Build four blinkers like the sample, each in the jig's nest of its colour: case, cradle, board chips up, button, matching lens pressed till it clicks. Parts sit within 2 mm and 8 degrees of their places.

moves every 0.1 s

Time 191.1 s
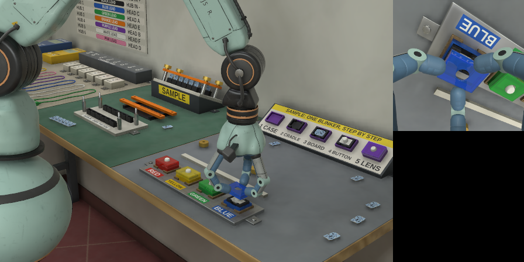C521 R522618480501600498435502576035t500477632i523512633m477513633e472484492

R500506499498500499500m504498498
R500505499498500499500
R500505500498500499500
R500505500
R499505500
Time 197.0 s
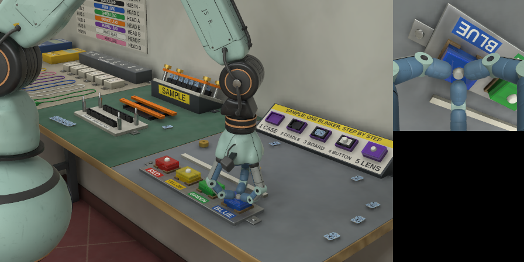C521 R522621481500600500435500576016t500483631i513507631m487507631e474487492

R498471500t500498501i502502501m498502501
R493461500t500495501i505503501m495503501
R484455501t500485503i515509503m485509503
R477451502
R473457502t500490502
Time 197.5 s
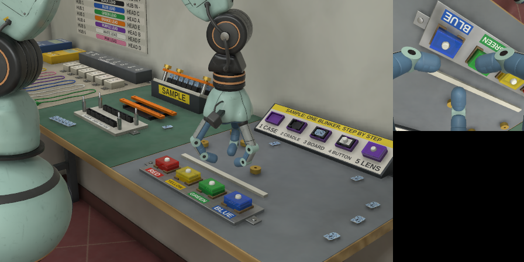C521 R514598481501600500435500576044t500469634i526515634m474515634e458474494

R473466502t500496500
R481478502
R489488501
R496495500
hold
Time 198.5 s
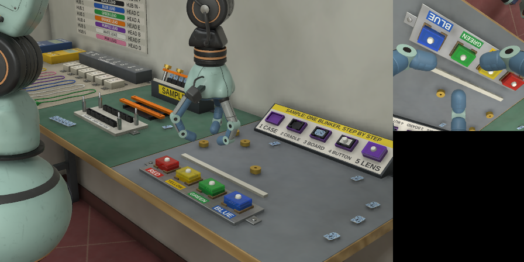C521 R507590482500600500435500576049t500467634i528516634m472516634e445467495

hold
hold
hold
hold
hold
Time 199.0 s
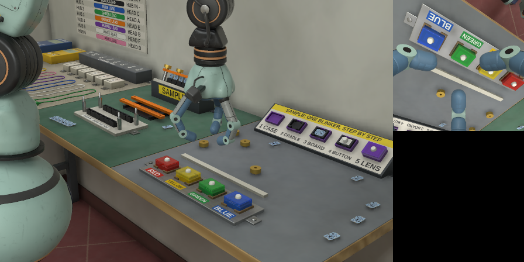C521 R507590482500600500435500576049t500467634i528516634m472516634e445467495

done
